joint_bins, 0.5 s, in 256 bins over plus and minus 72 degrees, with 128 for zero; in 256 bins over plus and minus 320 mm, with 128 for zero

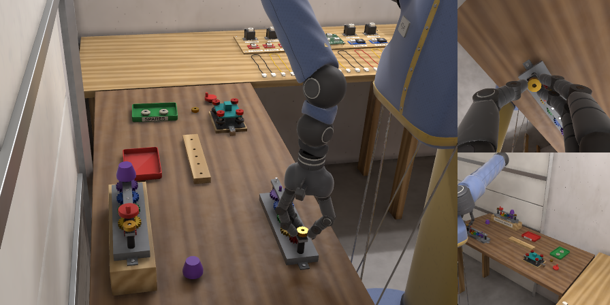R joints 111 -16 -120 106 -51 10 -113, 500 285 93, 1 -1 -100, 80 -60 1, 18, tips 0 -22 177, 15 19 178, -15 17 178. Torso joints 795. Base. Camera 884 1310 915, -17 -85 -50, -98 18 2

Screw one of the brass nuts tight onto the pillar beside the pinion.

117 133 138 126 112 123 220 1 128 129 127 128 127 128 128 126 127 128 128 128 128
